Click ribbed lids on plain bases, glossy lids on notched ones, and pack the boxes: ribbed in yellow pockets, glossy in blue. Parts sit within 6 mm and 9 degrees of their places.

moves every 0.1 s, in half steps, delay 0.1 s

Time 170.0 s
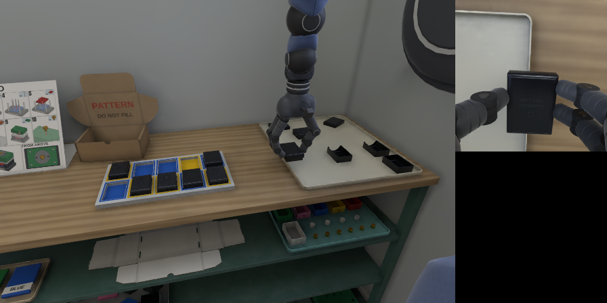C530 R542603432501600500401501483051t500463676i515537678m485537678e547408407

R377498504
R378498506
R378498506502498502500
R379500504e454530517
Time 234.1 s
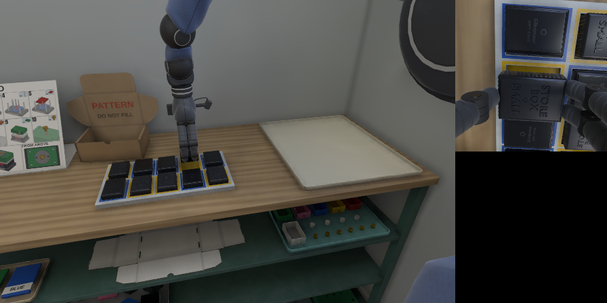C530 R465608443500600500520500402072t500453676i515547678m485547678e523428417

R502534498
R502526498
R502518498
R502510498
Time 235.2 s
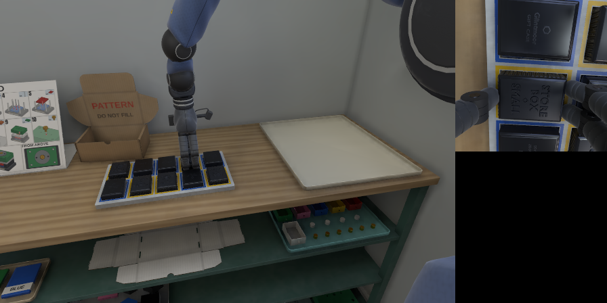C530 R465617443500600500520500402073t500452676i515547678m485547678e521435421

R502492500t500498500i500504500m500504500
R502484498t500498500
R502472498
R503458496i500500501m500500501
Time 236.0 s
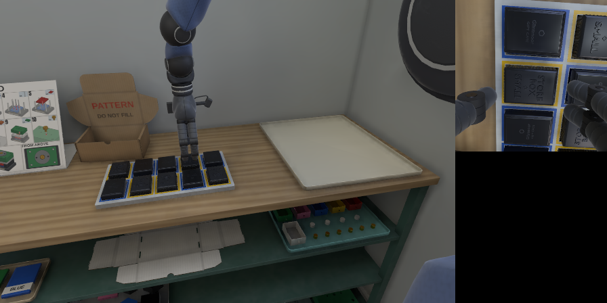C530 R465604442500600500520500402080t500448676i515551678m485551678e525425416

R530408451
R529436459
R519468477
R505490493
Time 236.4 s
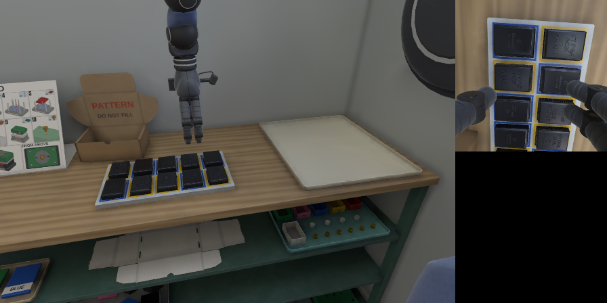C530 R471585433499600501520501402080t500448676i515550678m485550678e533409405

hold
hold
hold
hold
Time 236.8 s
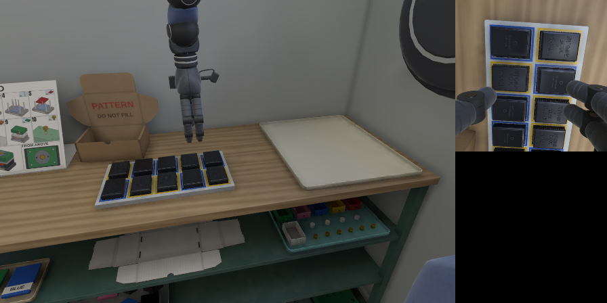C530 R471585433500600500520500402080t500448676i515550678m485550678e534408404

R505494497
R503494496
R503494496
hold
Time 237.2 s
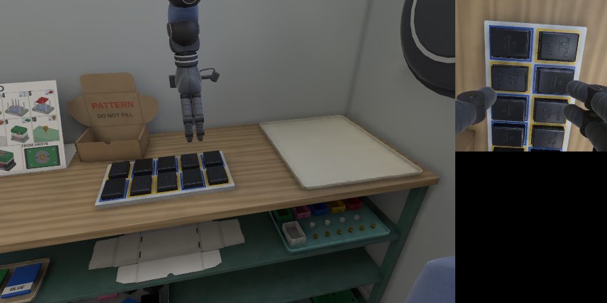C530 R471584432500600500520500402080t500448676i515550678m485550678e534408404

hold
hold
hold
hold
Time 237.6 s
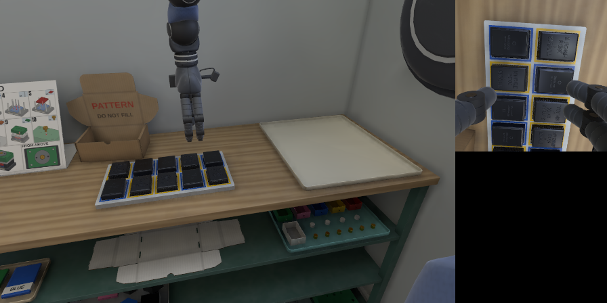C530 R471584432500600500520500402080t500448676i515550678m485550678e535407404

hold
hold
hold
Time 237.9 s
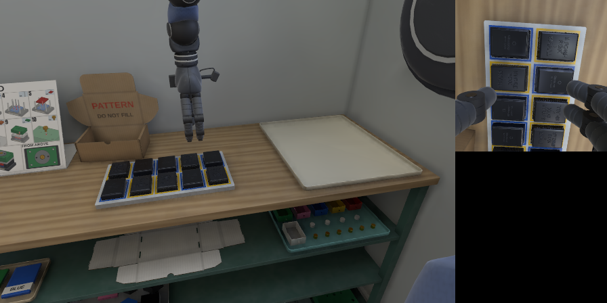C530 R471584432500600500520500402080t500448676i515550678m485550678e535407404

hold
hold
hold
hold
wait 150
done
